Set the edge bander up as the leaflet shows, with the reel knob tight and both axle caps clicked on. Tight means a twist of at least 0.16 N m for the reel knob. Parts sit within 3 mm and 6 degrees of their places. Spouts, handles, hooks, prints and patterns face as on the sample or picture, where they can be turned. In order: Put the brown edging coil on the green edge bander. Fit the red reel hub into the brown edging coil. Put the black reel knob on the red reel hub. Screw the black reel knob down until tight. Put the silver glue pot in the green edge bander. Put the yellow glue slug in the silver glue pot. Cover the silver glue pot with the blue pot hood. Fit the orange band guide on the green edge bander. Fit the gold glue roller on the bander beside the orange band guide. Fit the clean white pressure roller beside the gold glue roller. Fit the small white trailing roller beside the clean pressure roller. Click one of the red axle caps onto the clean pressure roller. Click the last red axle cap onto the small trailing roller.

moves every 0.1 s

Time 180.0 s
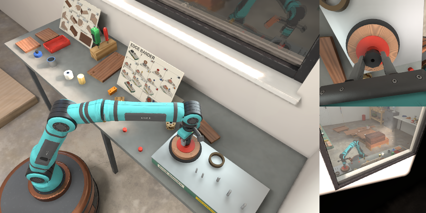C551 R536761413500600500422500438039

R498499500500573500500
R498499500500574500500
R498499500500575500500
R498499500500575500500
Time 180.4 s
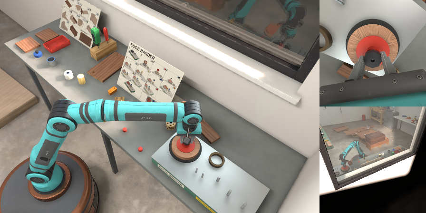C551 R536762413500600499401500512039

R498499500500575500500
R498499500500574500500
R498499500500574499500
R498499500500574499500
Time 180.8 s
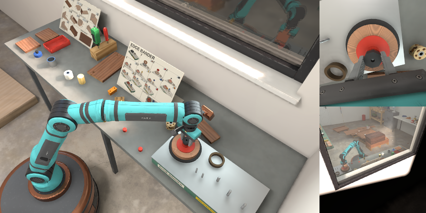C551 R536762413500600500439500579039

R498499500500574499500
R498499500500574500500
R498499500500574500500
R498499500500575500500
